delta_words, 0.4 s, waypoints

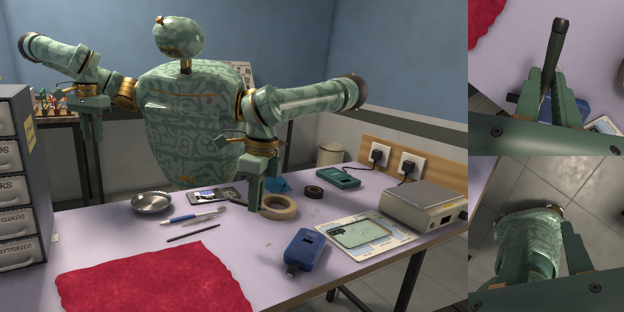R -403 249 800, -1 100 0, -96 -1 27, 32. L 61 306 544, -1 100 -1, 45 1 89, 13. Base. Camera 419, 2 34 94, 100 -5 0

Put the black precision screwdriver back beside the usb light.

R left 1 tipaway 0 L right 0 tipaway 0 close 3 B507499490
